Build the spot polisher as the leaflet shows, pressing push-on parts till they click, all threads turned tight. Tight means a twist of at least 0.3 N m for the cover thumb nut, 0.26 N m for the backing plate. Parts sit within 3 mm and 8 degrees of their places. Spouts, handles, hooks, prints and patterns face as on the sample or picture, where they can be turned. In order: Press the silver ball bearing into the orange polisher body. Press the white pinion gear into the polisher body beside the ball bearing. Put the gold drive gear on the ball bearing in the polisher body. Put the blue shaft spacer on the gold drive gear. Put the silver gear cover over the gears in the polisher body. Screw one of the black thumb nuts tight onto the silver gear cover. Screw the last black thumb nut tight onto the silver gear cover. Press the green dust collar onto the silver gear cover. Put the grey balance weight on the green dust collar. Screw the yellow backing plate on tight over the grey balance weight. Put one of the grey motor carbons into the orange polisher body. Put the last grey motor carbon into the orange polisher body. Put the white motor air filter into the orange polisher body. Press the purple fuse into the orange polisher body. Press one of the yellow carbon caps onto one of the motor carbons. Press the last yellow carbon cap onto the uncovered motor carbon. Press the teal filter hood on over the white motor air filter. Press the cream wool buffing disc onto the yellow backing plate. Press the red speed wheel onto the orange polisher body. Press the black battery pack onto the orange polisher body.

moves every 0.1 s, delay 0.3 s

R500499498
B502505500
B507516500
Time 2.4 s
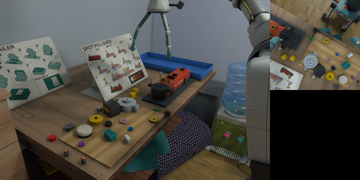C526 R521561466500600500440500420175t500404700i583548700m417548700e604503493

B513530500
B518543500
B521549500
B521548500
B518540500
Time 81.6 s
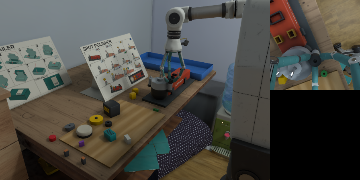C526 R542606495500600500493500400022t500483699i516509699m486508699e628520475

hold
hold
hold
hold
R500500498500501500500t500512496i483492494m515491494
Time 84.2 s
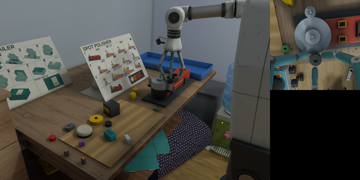C526 R543606494501600500591500542035t500476699i520511699m479512699e628520475

R500499498500495500500t500504500i496498500m504498500
R500498498500518500500t500504500i496498500m500501500
R500498499500541500500t500504500i501500500m500501500
R500499499500557500500t500502499i495498498m505497498
R501499499500567500500t500506498i487495496m511493497
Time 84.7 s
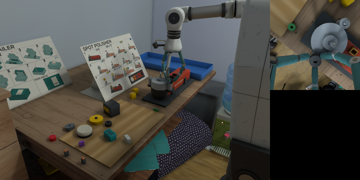C526 R543606494500600500545500589027t500481699i517510699m482510700e628519475

R501499499501570500500t500508497i485494495m513491496e501499500
R501498498501570500500t500510497i483493495m513491496
R500498498500570500500i484494495
R500499498500571500500
R500499498500571500500t500511496i483493494m514492495
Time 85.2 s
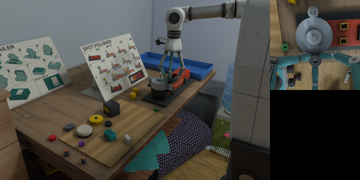C526 R543606494500600500596500528023t500483699i517508699m485509699e628520475

R500499498500570500500i484494494m513493495
R501499498500570500500i483494494m514492495e501498500
R501498498500571500500t500513496i480493493m515490494
R500498498500571500500t500514495i479492492m517489493
R500498498500571500500t500515495i478491492m519489492
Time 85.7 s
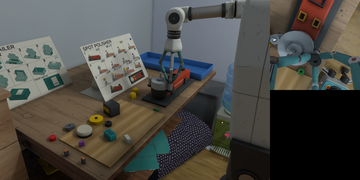C526 R542606495500600500571500429023t500483698i517508699m485509699e628520475

R500498497500569500500t500512497i483493495m514492495
R500498497500563500500t500504499i494498498m505497498
R500498497500553500500t500499500i501500500m499500500
R500499498t500499500i501501500m499501500
R500499498500507500500t500499500i502502500m499501500
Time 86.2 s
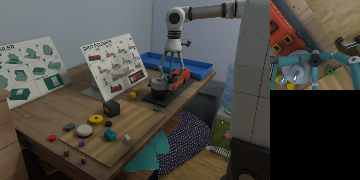C526 R543606495500600500462500408023t500482699i516508699m485509699e629520475

R500498498500477500500t500499500i502502500m498501500
R500498498500453500500t500498500m498501500
R500497499500438500500t500498499e500497501
R500497499500432500500
R500496499500431500500i501501500m499501500
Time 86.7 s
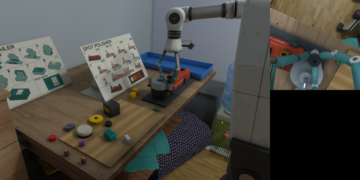C526 R543606494500600500439500421028t500479699i519509699m482510699e629520475

R500497498500431500500t500500501
R500497499500432500500t500499501i501502500m499501500
R500498499501432500500
R500498499501431500500
R501499498500431500500
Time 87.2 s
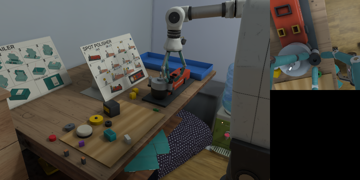C526 R543605494500600499533499406033t500477698i520510699m480511699e628519475

R501499498500431500500
R500500499500431500500e502498500
R500500499500431500500
R500500499500431500500
R500500499500432500500
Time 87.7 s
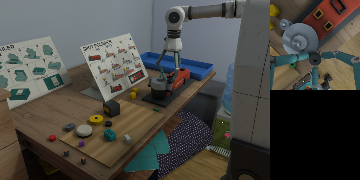C526 R543605494500600500598500482034t500477699i521512699m480512699e628520475

R500500498500435500500t500502500i498499500m502499500
R500499498500449500500t500504500i496498500m504498500
R500499498500468500500m504498500
R501499499500495500500t500504500i496498500m504497500
R500499499500518500500t500504500i501500500m500499500
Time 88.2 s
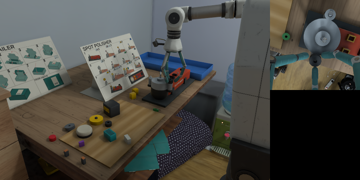C526 R543606494500600500566500575033t500477699i520511699m480512699e628519475

R500499499500541500500t500504500
R500499499500557500500t500504498i492496497m508496497
R500499499500567500500t500510496i484491494m516491494e502497500
R500499499500570500500t500515494i478488492m521488491
R500498499501570500500i479489493m520488493
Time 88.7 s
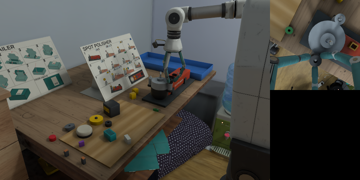C526 R543606494500600500562500578026t500482699i519510700m483510700e628520475

R500498499501570500500i480490493
R501498498500570500500m519488493
R501498498500571500500m519488492
R501498498500571500500
R501498498500571500500
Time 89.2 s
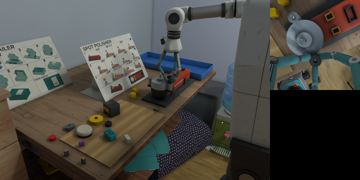C526 R542606494500600500597500476022t500483698i517508699m485508699e628519475

R501498498500570500500
R501498498500570500500e500498501
R500498498500570500500
R500498498500570500500
R500498498500564500500
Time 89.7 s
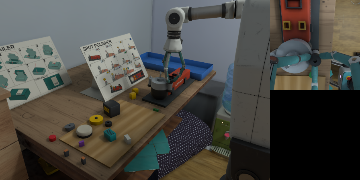C526 R542606494500600500535500406022t500483698i516508699m485508699e629520475

R500498497500554499500
R500498497500535499500
Ri481489493
hold
hold
